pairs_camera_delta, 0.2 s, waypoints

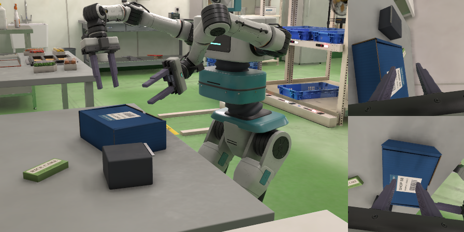R -234 -111 1489, 20 98 -3, 83 -15 54, 51. L -84 -79 1446, -62 48 -63, -26 -87 -41, 53. Base. Camera 473, 0 -97 -26

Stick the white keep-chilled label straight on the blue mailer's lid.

R: position x=+7 y=+13 z=-14 rotation rx=-0.2 ry=+0.1 rz=+0.1 | L: position x=+17 y=-18 z=-23 rotation rx=+0.0 ry=-0.2 rz=-0.1 grip=+7 | base forward=+0 left=+0 turn_left=+0.0
